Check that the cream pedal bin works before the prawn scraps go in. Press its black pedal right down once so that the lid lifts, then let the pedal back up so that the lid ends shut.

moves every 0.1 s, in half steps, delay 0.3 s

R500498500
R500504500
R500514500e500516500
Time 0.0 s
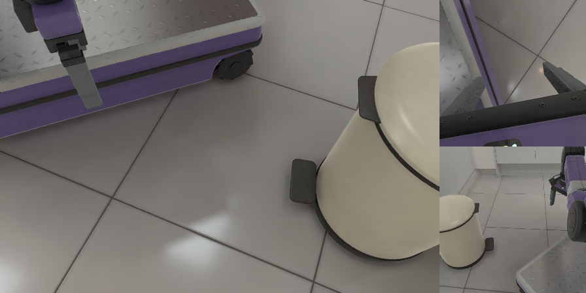C560 R452605346500600500538500408110e484545425

R500524500e500530500
R501522502e500528500
hold
R500500500
hold
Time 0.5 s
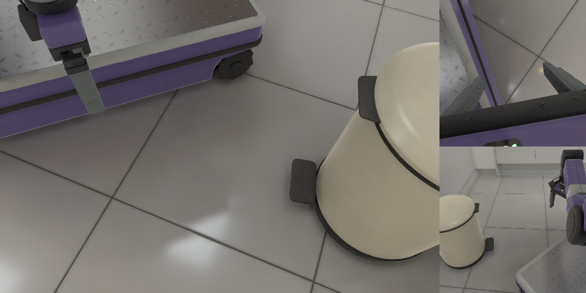C560 R452610346500600500538500408110e484548424

hold
hold
R530508496495502498460
R563520492491504493460
R585528489488506490460
R597530487485508488460
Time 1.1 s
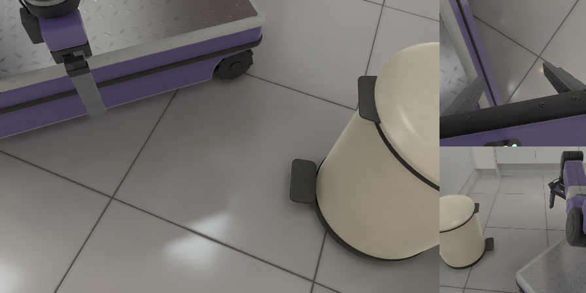C560 R452610346500600500538500408110e484550425

R603532486485508488460
R604534488485508488460
R602534489485508488461
R602534489483508489500
R602534489483508489500
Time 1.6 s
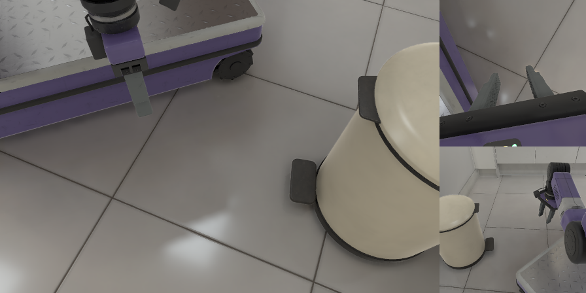C560 R475618343508599489532486406039e489553434

R602536489485508486500
R600536490485508486500
R600534488485508488500
R600534490485508488500
R602534489483506489500
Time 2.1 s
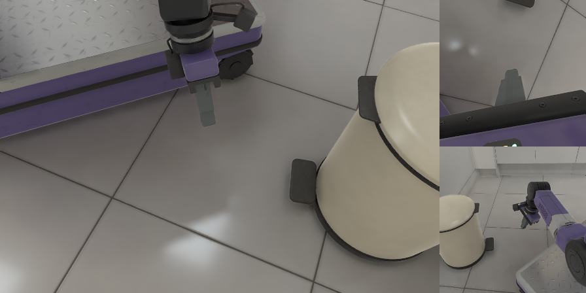C560 R504628340517595474522470407000e492555443

R600536490483508489500
R598534490485508488500
R584526491488506490500
R563518492488504491500
R535510496
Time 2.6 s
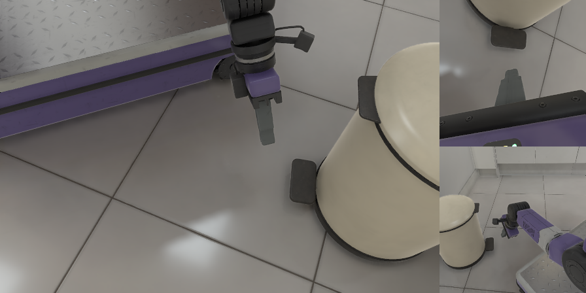C560 R532638337525588459511455411000e494555444

hold
hold
hold
hold
hold
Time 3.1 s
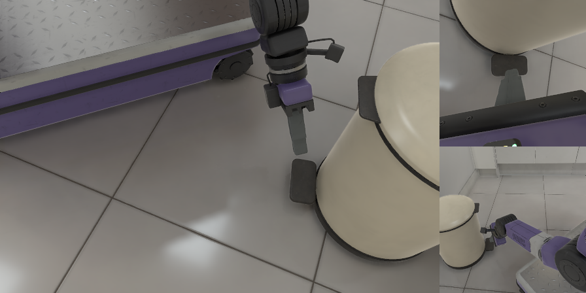C560 R546643336528583452505448415000e497554442

R499496498
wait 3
R518518498
R537540495
R532548495
R518548498
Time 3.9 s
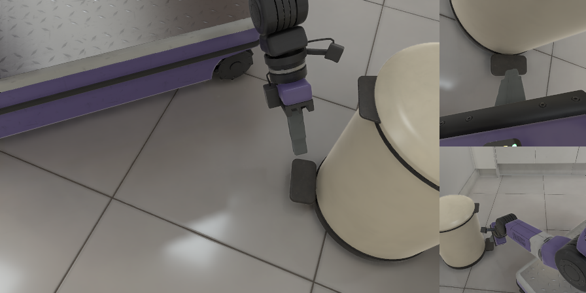C560 R546643336528583452506448415000e497554442

R508542499
R503532501
R501526502
R499528503e505492473
R499536504
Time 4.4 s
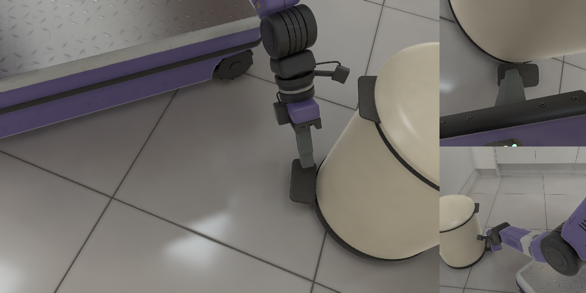C560 R552656335528583452506448415000e503551431

R496540508
R497538510
R495534510
R495524510
hold
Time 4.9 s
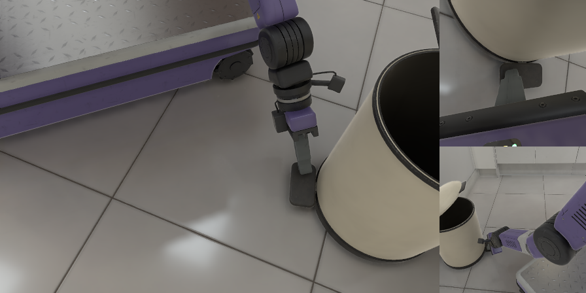C560 R553661334529582451505447415000e505549425

hold
hold
R495498510
R494486508
R496478506
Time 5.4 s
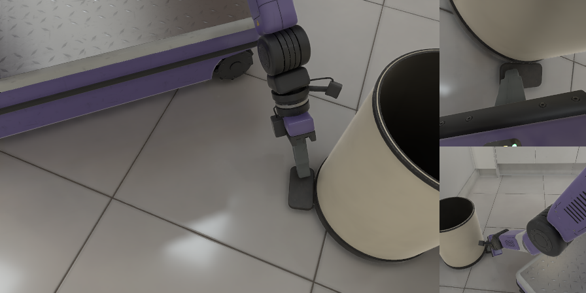C560 R553665334529582451505447415000e507547421

R500470500
R502472499
R501474497
R501472497
R497470499
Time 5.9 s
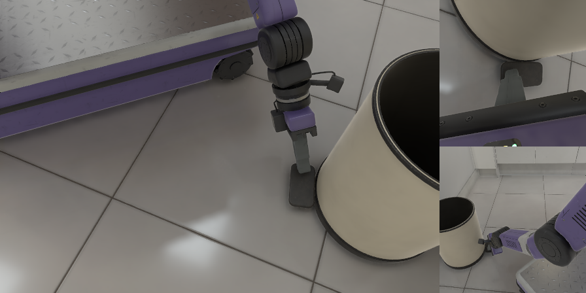C560 R552661335528583452506448414000e504550427

R487462500
R472456504500500500540
R451450505500500500540
R434446505500500500540
R424448506500500500540
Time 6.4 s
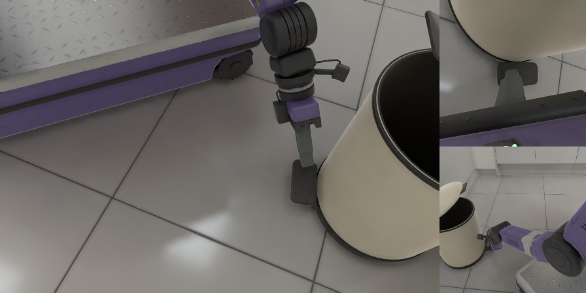C560 R551652335528583452506449414000e501553434

R424454506500500500540
R434464505500500500540
R448474504498500501533
R473486503
hold
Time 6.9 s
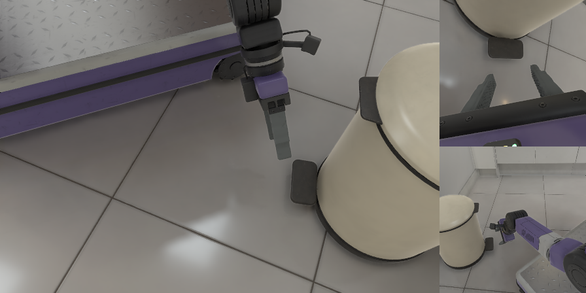C560 R533639336528583452506449414077e493555447

hold
hold
R500498500
hold
hold
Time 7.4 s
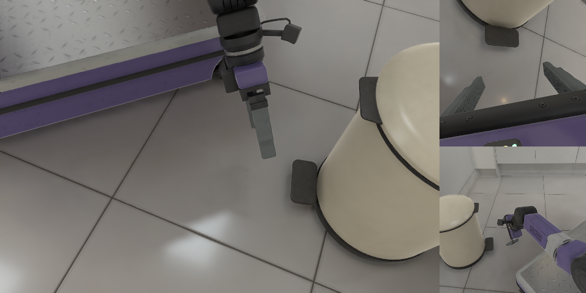C560 R527636337528583452506448415110e492555450

hold
hold
hold
hold
hold
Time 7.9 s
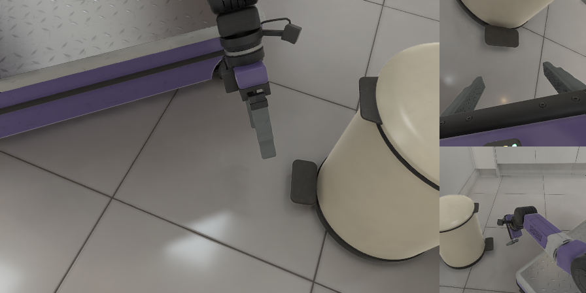C560 R527636337528583452506448415110e492555450

done
